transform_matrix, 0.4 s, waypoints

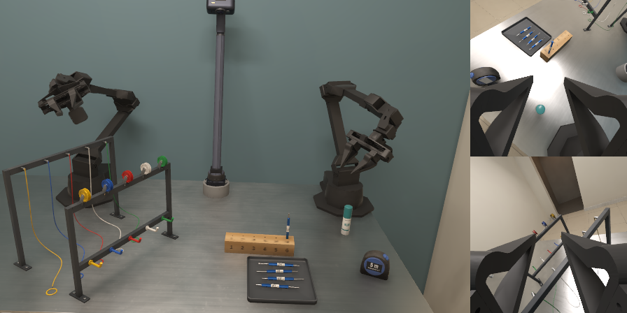R 294 -407 381, 87 44 -23, 32 -85 -41, 33. L 295 408 233, 29 -63 -72, -81 -56 16, 40. Camera 1416 85 671, -94 -1 -34, -2 100 3
right matrix: 0.374 0.322 0.870 0.294 -0.286 -0.852 0.439 -0.407 0.882 -0.413 -0.226 0.381; gripper: 0.033
left matrix: 0.509 -0.809 0.293 0.295 -0.534 -0.564 -0.629 0.408 0.675 0.163 -0.720 0.233; gripper: 0.040

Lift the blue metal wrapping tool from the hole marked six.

right matrix: 0.155 0.664 0.732 0.330 -0.202 -0.704 0.681 -0.278 0.967 -0.254 0.025 0.437
left matrix: 0.294 -0.953 0.077 0.334 -0.650 -0.258 -0.715 0.366 0.701 0.160 -0.695 0.201
